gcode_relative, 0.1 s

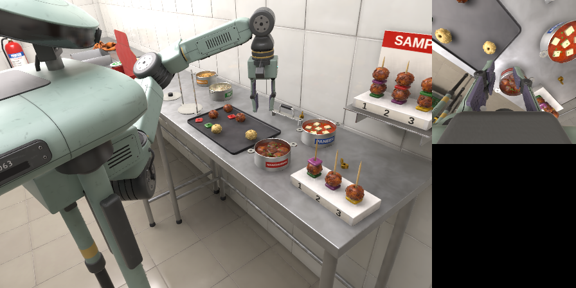R 678 -105 149, 0 0 -100, 44 -90 0, 36. Base. Camera -48 -569 536, 62 59 -52, 64 -76 -10

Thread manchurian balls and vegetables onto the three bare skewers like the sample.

G91 G1 X11.5 Y25.1 Z-6.0 A-0.3 B-0.1 C5.6 S36.4
